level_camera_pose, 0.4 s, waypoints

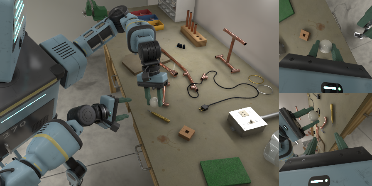R -68 601 608, 64 45 63, -19 88 -44, 58. L 44 602 637, 10 93 -35, -87 25 43, 39. Camera 727, -2 65 76, 100 3 0
R483650402564545563481588456058 L511650409510593465413525543039

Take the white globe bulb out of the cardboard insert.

R485651408570517569501597475058 L498651416512598482425521563033
